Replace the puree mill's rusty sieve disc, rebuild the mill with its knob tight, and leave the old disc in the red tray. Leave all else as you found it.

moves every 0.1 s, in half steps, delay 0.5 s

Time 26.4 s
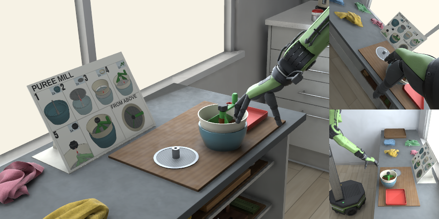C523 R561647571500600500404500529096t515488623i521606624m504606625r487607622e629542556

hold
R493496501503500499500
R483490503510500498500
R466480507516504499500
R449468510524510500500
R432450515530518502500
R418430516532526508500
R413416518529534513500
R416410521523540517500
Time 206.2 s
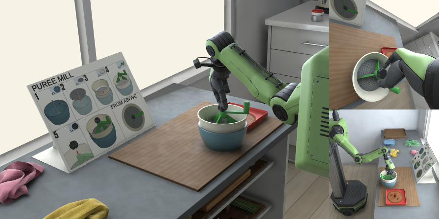C523 R540650614534593488464524590026t515518624i515575625m507543574r490540566e579627550

R498502495511470490500
hold
hold
R500502500t500504500i500496500
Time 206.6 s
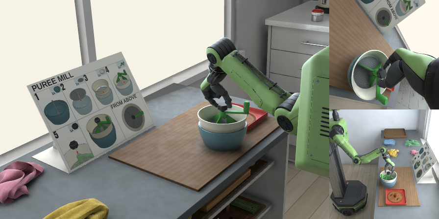C523 R539651613548585523427524564026t515518624i515575625m507543574r490540566e582633545

R500502500t500505500
R500502500i500496500
R498502499t500504500i500496500
R498502499t500503500i500496500
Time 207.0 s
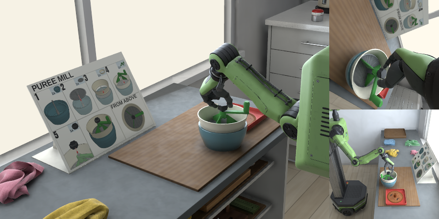C523 R539651613548582530422524558026t515518624i515575625m507543574r490540566e584636543

R500502500497502501500t500503500i500496500
R501502503493516506500t500499500i500496500
R500500504488532512500t499500500i499500500
R501498507484544515500t500507499i501493499m500500499r500500499
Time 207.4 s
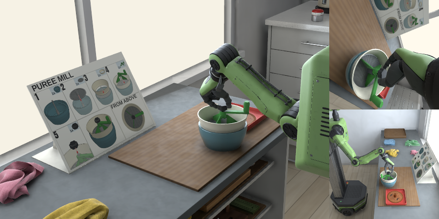C523 R539651613548583530422524558018t515523624i515570625m507543574r490540566e584636543

R503498508483554519500t501515496i502486496m500500497r500500497
R506496507485568524500t502520495i503481494
R506496507488578527500m500500497r500500497
R508496506489588528500t502520495i503481494m500500497r500500497
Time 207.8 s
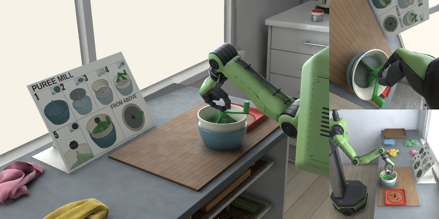C523 R539652613547587516432524569017t515523624i515568625m507543574r490540566e582634545

R509496504493594530500m500500497
R510498502499598530500i502481494m500500497r500500497
R510498498506598531500
R509498495511592529500m500500497r500501497
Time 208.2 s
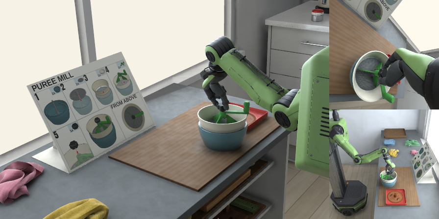C523 R539652614533594488465524590014t515526624i516566625m507543571r490540563e579628549

R507498494514582528500
R506498492517566525500i503481494m500500497r500501498
R504500491518550524500
R503500493518534519500
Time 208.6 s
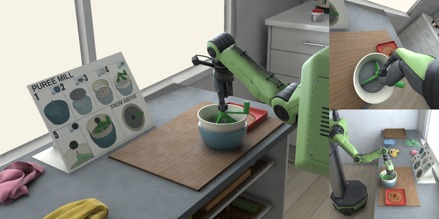C523 R540652614491597478536524590013t514526624i515566625m507543567r490540559e580626550

R501500494517524516500t502519494m500501499r500501499
R501500494518518519500
R499498493520516520500
R499498493512510512500
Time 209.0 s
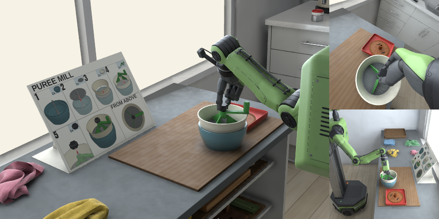C523 R540652614469595498567524570013t515526624i515566625m507543564r490541557e585631548

hold
hold
R496496498502500501500t501514496i502485496r500501500
R498496499503500503500t501505499i501495499r500501500
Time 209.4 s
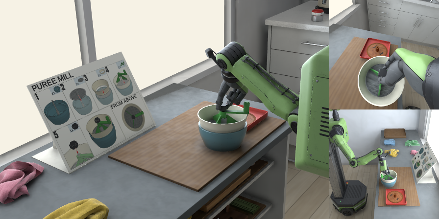C523 R541652613457589516574524563014t515526624i515566625m507544563r490542556e592636544

R496496498505500504500t500499500i500501500r500499500
R496494498t500498500i500502500r500499500
R495492502488490488500t500497500i500503500
R494492508470478473500t500496500i500503500
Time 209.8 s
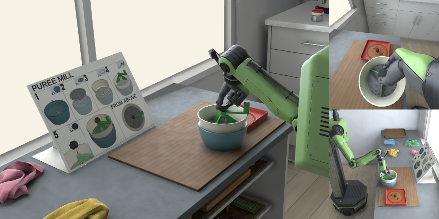C523 R541652613455587519575524562014t515526624i515566625m507544563r490543556e593637544

R494494508472474474500t500494500i500506500m500499505r500499504
R496498505480474480500t501495500m500499507r500498506
R498500504481460478500m499499508r500498506
R496498505481442474500m499500506r500499506
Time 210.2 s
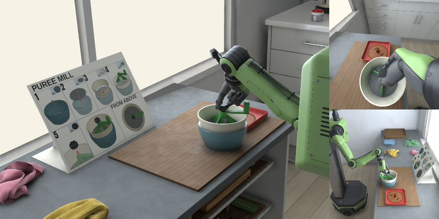C523 R540651614459590513573524564019t514523624i515570625m507544563r490542556e592636544

R491498505484426473500r500500504
R489500504487414470500
R491500500494404471500m500501501r500500501
R492500499498400471500r500500501
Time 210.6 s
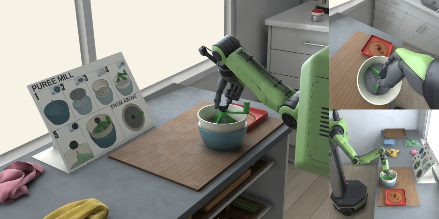C523 R540650614477596488557524578026t515518624i515575625m506543571r490540562e583629549

R491500496503400469500m500500501
R490500493510404469500
R493502490514410469500
R496504489518418471500
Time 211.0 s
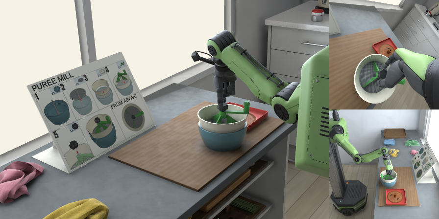C523 R539651614513596476501524597027t515518624i515576625m506543573r490540565e579625551

R496504489521430474500
R498504490523438478500
R500506491524448480500
R501506494523458484500
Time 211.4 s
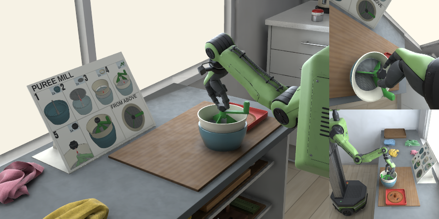C523 R539651614543590505442524578027t515518624i515576625m506543574r490540566e580629548

R500502496513476491500
hold
hold
hold
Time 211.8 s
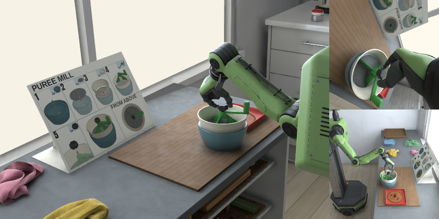C523 R539651613547578541417524550027t515518624i515576625m506543574r490540566e586637542

hold
Rt500505500i500495500
R499502497
Rt500505500i500495500
